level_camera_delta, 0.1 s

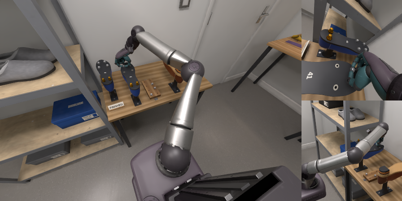R -180 460 631, 0 100 0, -100 0 8, 5, tips 18 32 106, 18 60 107, 7 43 72, -10 40 64, -21 39 58. Base. Camera 626, 0 79 61, 100 0 0

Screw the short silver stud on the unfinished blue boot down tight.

R502500500500552500495t501508497i502491496m500500497r500500497l501500497 B500500500
